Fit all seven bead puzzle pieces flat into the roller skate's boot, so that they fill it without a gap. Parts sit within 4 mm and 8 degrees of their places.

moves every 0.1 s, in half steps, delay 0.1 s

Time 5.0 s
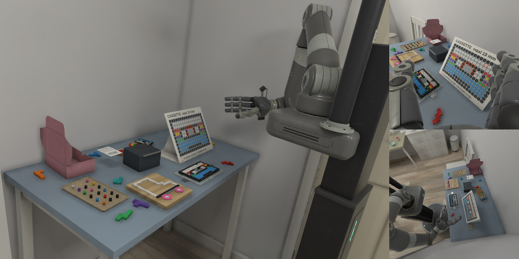C517 R556564572403520485484495598152t500408676i530590678m500590678r470590678e624453564

hold
Ri500503499r500503499
Ri500513494r500513494
Ri500521490r500521490
Ri500528482r500528482
Ri500521485r500521485
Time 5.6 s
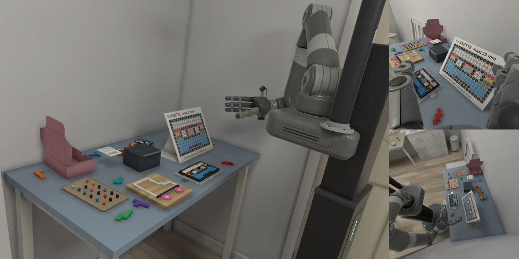C517 R556564572403520485484495598152t500408676i530606671m500590678r470606671e624453564

Ri500512490r500512490
hold
Ri500508494r500508494
Rt500501500i500507494m500499500r500507494
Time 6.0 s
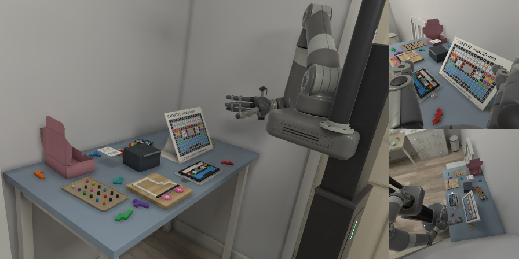C517 R556564572403520485484495598152t500407676i530618663m500590678r470618663e624453564

R500502500500500498500t500509500m500491500
R500506498497502494500t500512500m500488500
R500516496492504483500t500511500m500489500
R499528494489508469500t500509499m500490499
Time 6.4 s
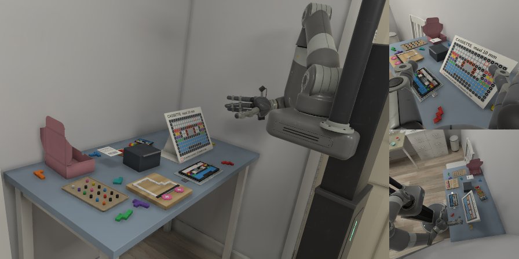C517 R556565571404523485484497599140t500417677i530625657m500580679r470625657e623452564

R497542490486514455500t500508499m500489499
R497554490483520443500t500507500m500489500
R497558490482526437500t500507500m500488500
R497560490482532437500t500507500m500488500
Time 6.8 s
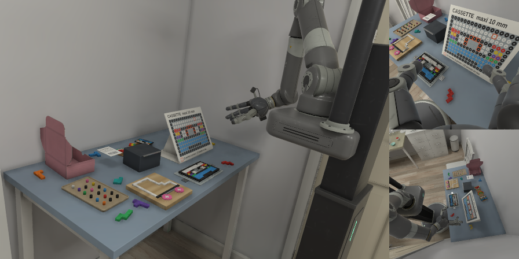C517 R556576570416554491498513599119t500425676i530625657m500568678r470625657e609444556

R497564490484536439500t500507500m500488500
R499568490487538441500t500508500m500488500
R501572488491542443500t500508500m500488500
R503576486493546446500t500509500m500488495
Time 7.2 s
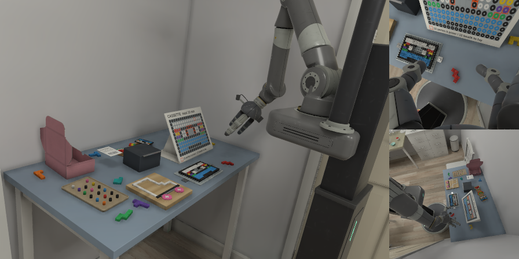C517 R556592568446584502533519593097t500433676i530625657m500553678r470625657e590438544

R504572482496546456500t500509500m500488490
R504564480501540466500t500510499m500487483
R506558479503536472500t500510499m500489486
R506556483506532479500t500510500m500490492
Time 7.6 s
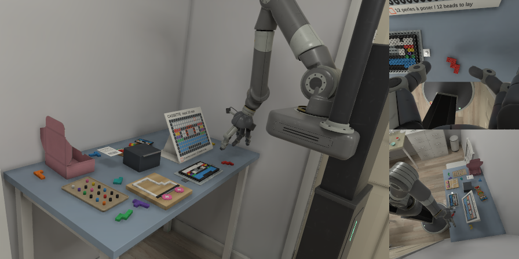C517 R558607564475596512565508576070t500443676i530625657m500536665r470625657e570443539

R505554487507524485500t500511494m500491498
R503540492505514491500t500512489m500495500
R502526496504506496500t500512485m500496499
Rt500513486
